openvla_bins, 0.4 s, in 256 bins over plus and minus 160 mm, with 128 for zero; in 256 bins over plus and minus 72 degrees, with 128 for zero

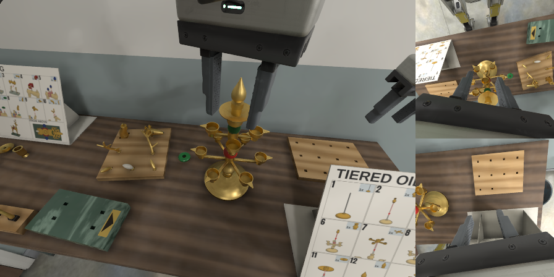R 373 -46 354, 0 57 82, 100 -1 1, 48. L 31 -36 215, 0 71 71, -85 -37 37, 46. Base. Head 8 45. Camera 530, 0 -71 -71

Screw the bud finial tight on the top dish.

done
